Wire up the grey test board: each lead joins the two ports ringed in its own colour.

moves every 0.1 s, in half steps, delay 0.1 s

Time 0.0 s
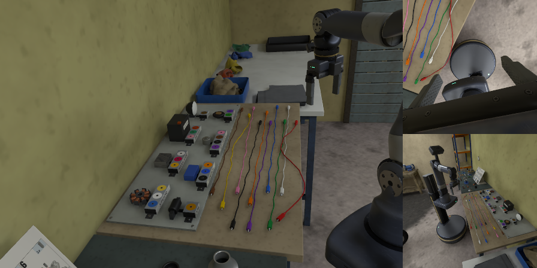C527 R587601497500600500584500554110e613532419

hold
B501497503
B503490511
B505481522
B508471533
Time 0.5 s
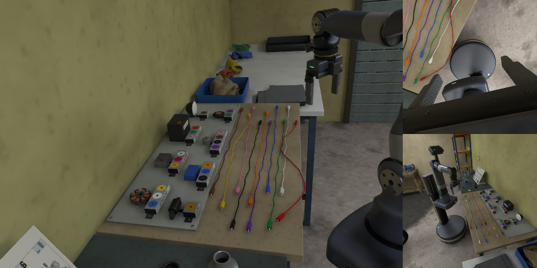C527 R586601499500600500582500557110e616532421

B511462542
R502500503 B514455551
B516449559
B518444565
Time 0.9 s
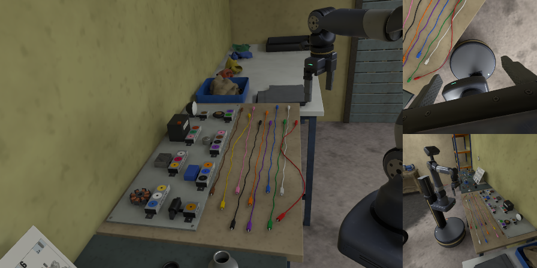C527 R585601508500600500573500569110e626532436

B519440570
B520437573
B521436574
B521436573
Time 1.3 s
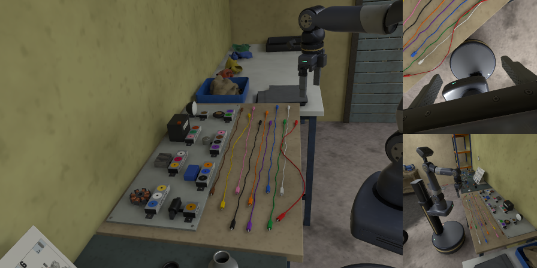C527 R581601521500600500556500583110e636532459

B521436574
B519441568
B518446563
B516451557
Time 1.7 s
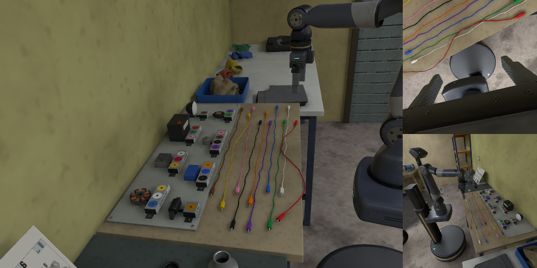C527 R574601532500600500537500593110e641532483

B513457549
B510465540
B508473531
B505483520
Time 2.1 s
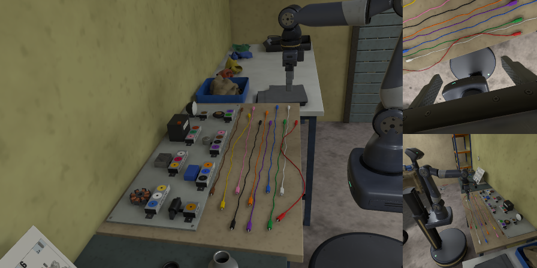C527 R569601538500600500526500597110e641532497

hold
hold
hold
hold
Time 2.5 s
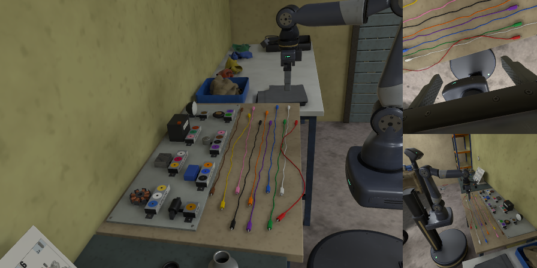C527 R568601538500600500524500597110e641532499

hold
R501504502
R500514500e500516500
R500530500e500534500
R500544500e500544500
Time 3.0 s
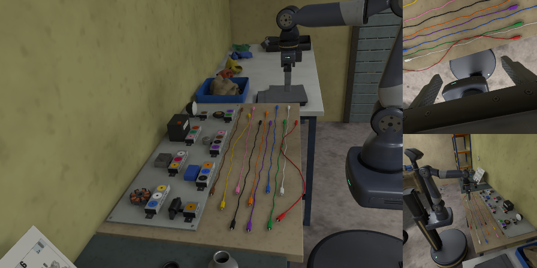C527 R568604538500600500524500597110e641536499

R501550502e500542500
R501550502e498542501
R500544500e500542500
R500540500e500542500
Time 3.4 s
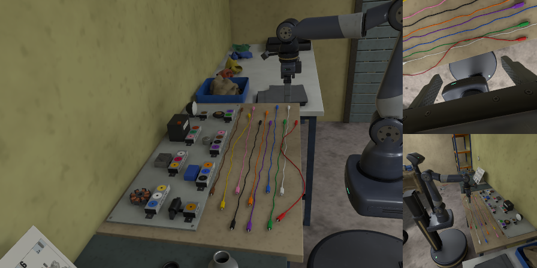C527 R568615538500600500524500597110e641545499

R500526500e502540499
R501512502e502526499
hold
hold
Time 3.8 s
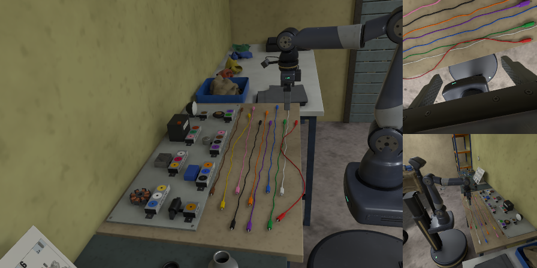C527 R568620538500600500524500597110e641551499

hold
hold
R494504515502494496460
R487506531503488495460
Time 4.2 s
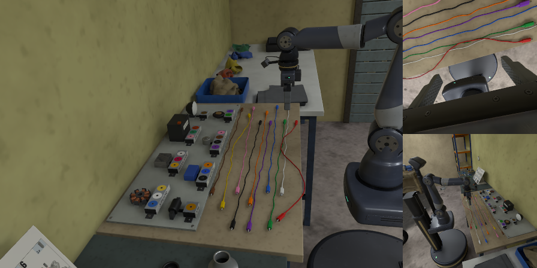C527 R567620539501600501523499597108e640550499

R478510549507482489460
R475512561509474485460
R471514567509470483460
R470512568512470483460
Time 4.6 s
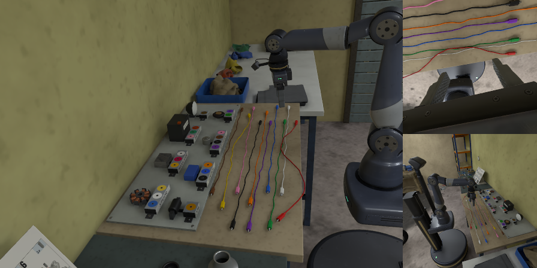C527 R562622551511599507505492600072e628552506

R471512567512470483460
R471512567510470484460
R470512568510470484467
R471512567512470483500
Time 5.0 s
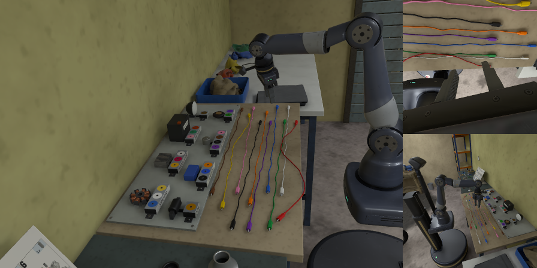C527 R555625566520596518481486597036e615556513

R471512567512470483500
R471512567510470484500
R470512568510468484500
R470512568512468483500
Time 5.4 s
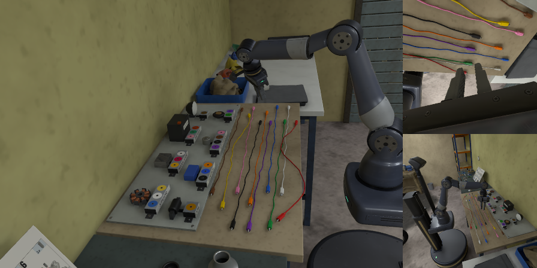C527 R548627580527591531457483589021e605561520

R470512565512470483500
R470512565510470484500
R471514567510470484500
R472518564510470484500
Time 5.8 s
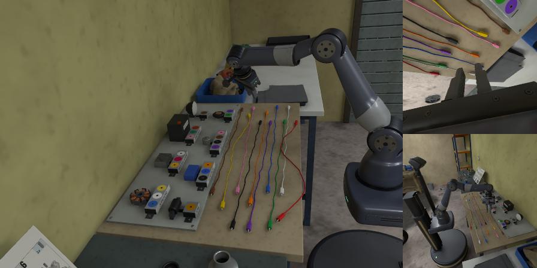C527 R541630595530585544436484575021e596568526

R473524562512468483500
R476528560513470484500
R479536557512470486500
R483544552510470484500
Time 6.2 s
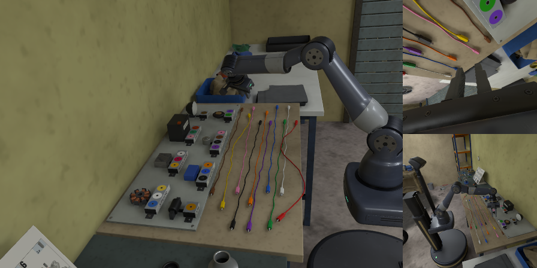C527 R536637608528577557419487557021e589575531

R486550547510470484500
R488552543510470484500
R491556543512468483500
R491554540510470484500
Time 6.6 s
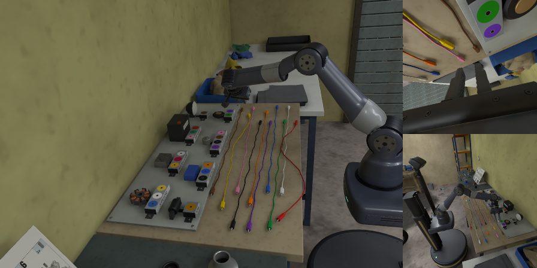C527 R533649618523569569407495536021e586580534

R494544531508478488500
R496532521505486493500
R499516511503492498500
hold
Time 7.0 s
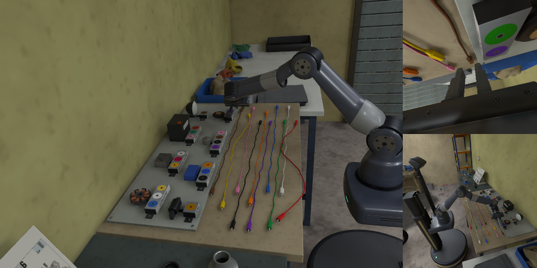C527 R531656623519564574403500524021e584583537

R502498499500500500500
hold
R503498500
R506502511
R512506524
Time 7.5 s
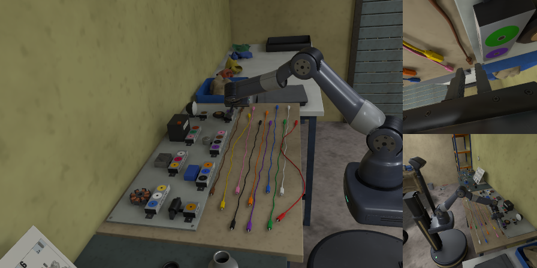C527 R531656624519564574403500524021e584584537

R514512537503502500500
R515514542
R512516534
R512516521
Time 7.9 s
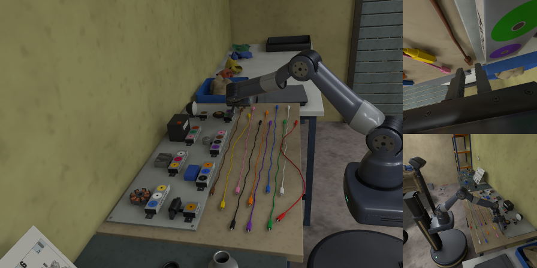C527 R534660632520563575403500525021e584587542

R512508508
R517500499
R519498495
R518500493
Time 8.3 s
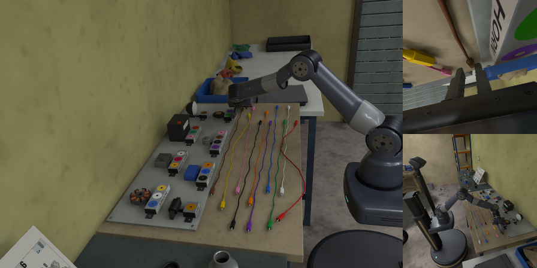C527 R537661633519563575403500525021e585586542

R509504495
R502508499
R498510501
R500508500
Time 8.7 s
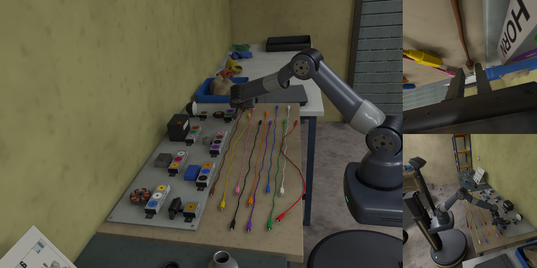C527 R538663633519563575403500525021e585586543

R500502500
hold
hold
R502498499500502500479
hold
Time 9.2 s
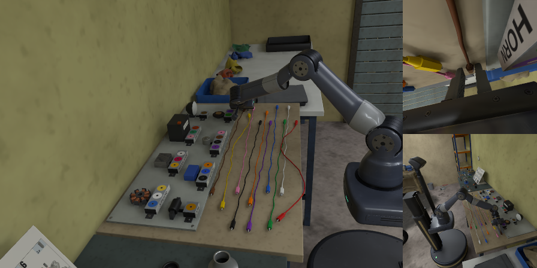C527 R538663633520563575403500525021e584587543

R502498499500500500500
hold
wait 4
R502496499
hold
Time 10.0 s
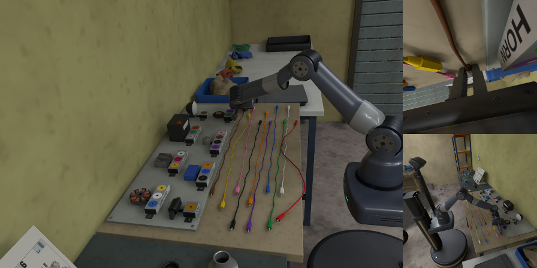C527 R538663633520563575403500526012e584587543

hold
hold
R500486497
R498472497498502504500
R493460495496508511500
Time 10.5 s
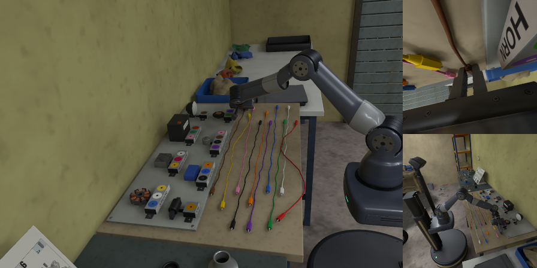C527 R537662633520563575403500526012e585586542

R492458496493514516500
R490456498489518522500
R489456499487522526500
R486458496488522527500
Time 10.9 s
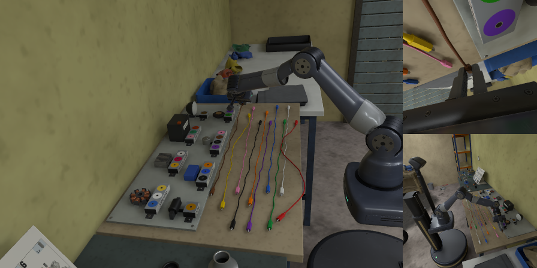C527 R535652632519571568408489537012e587584542

R483460495488522527500
R482460494488522527500
R479464493487522526500
R475466492487522526500
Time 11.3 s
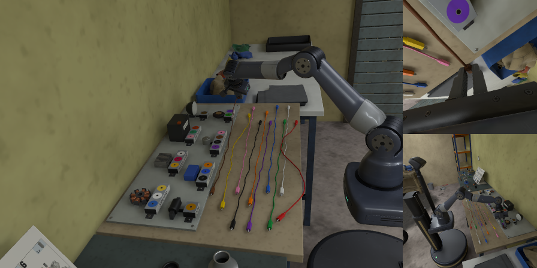C527 R531644631514580558419475553012e587585544

R473470491487522528500
R471474490487522528500
R468476489488522527500
R467482488488522527500
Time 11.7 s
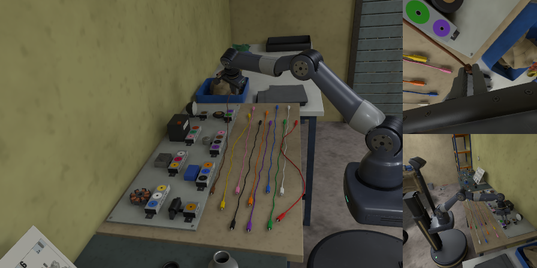C527 R524638629506587548435466569012e585589546

R467484488488522527500
R467488488487522526500
R467492488487520526500
R466494489487522528500
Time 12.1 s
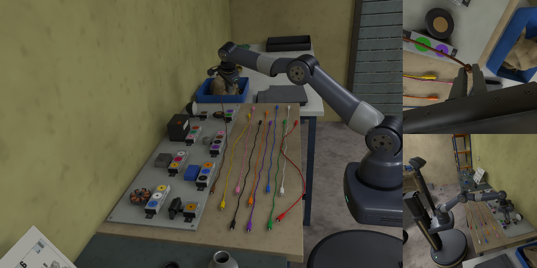C527 R517635626496592540455463581012e582595549

R467492488487522528500
R467494488488522527500
R467492488488522527500
R466494486488522527500
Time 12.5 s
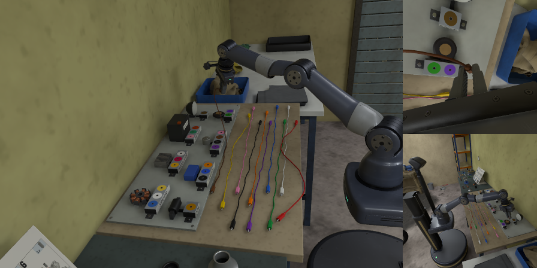C527 R509634624483593533477463590012e582597550

R467496488487522528500
R467498488487522528500
R468502489488522527500
R467504488488522527500
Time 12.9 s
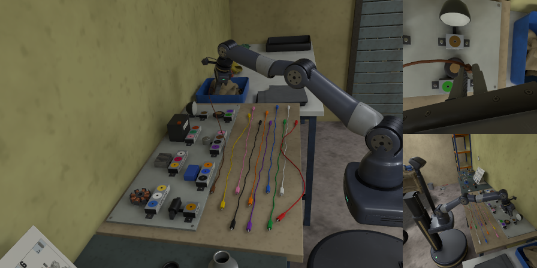C527 R502634621469591528500470595012e582596550

R468508489488522527500
R471514493487522528500
R473518496487522528500
R478522498488522527500
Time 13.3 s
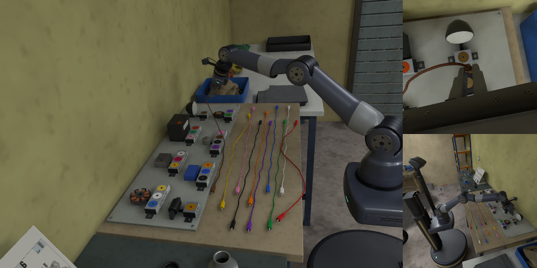C527 R495637620455586527521481596012e584592548

R479528499488522527500
R484530500489520524500
R490532503489518522500
R490530503494512515500
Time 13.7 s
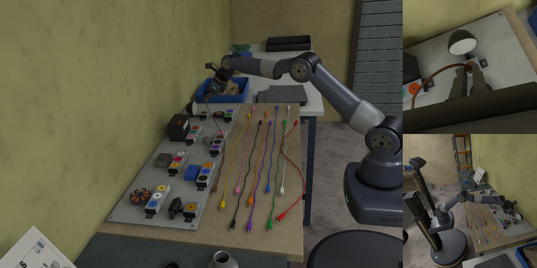C527 R490643620444578527539496592012e586590548

R493528503498506510500
R496516501
hold
hold
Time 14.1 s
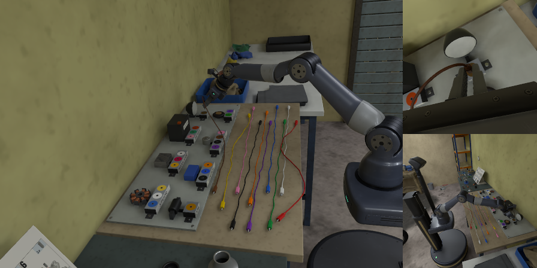C527 R488648620441575528543500590012e585591548

hold
hold
R499506498
R496516501498500501500
R496516501
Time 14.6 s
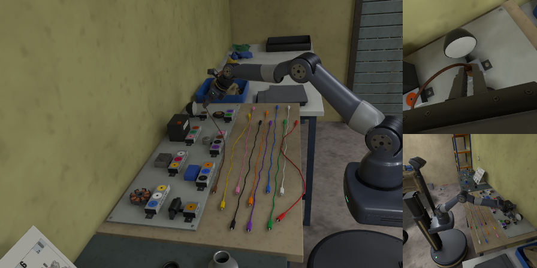C527 R488650620441576528543500591012e585592549

R498510501
R502508499
R502508499
R500508500
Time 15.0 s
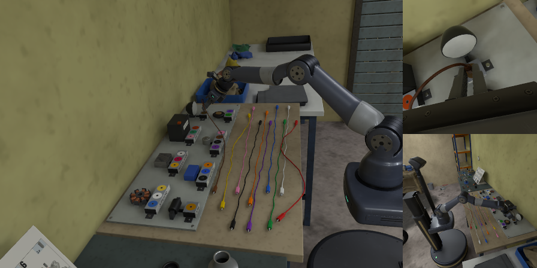C527 R487652621440575527543501591012e584593549

R496508501
R497510500
R502512499
R503518498
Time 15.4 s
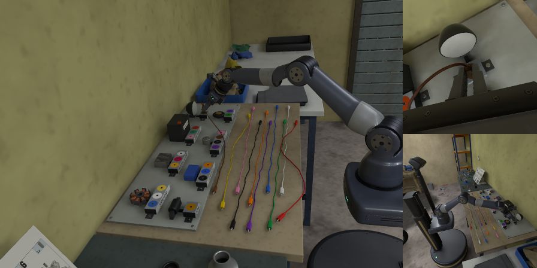C527 R487654621440575528543501590012e584594550

R503522498
R503526498
R503526498
hold
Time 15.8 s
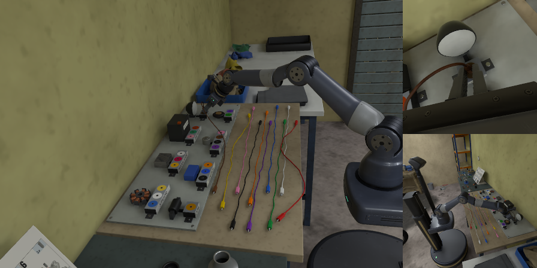C527 R487655621439574528543500590012e584594550

hold
R503510498
R503498498
R503494498
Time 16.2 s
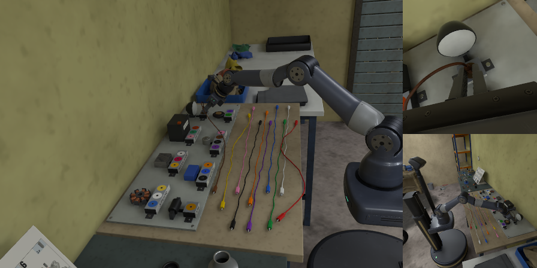C527 R487655621439574528543500590012e584594550

hold
hold
R505494496500500500510
R505494496500500500509
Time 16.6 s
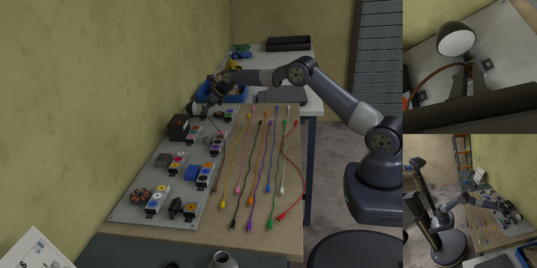C527 R487655621440575528543501590012e584594550

hold
hold
R506492498
R515480493
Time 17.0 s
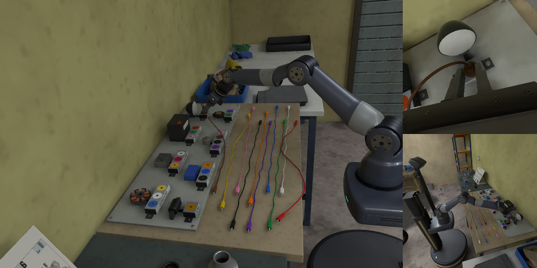C527 R487655621440576527543501590021e584593549

R527462483497502500500
R539448472492506496500
R542438456484510493500
R535438441476514489500
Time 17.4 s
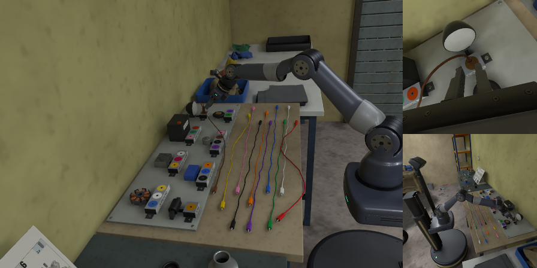C527 R494646616443578526545504589021e590583545

R524446424472518487500
R511458412470520485500
R503474405470520485500
R502484401470520485500
